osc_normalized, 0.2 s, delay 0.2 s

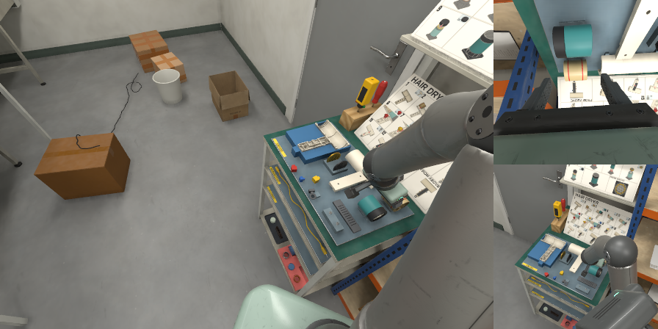R 495 -67 954, 36 -39 -85, 72 70 -2, 79. Camera 2 179 1546, 58 24 -78, 38 -92 0

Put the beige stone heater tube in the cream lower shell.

[0.049, -0.066, -0.050, -0.016, -0.017, -0.007, -0.44]
